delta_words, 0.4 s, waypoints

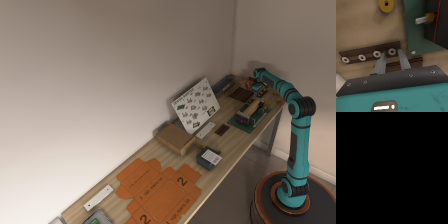R 615 1225 1548, 0 100 0, -70 0 -72, 33. Base. Camera 1269, -8 64 76, 99 13 0

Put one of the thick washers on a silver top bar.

R left 1 down 17 near 1
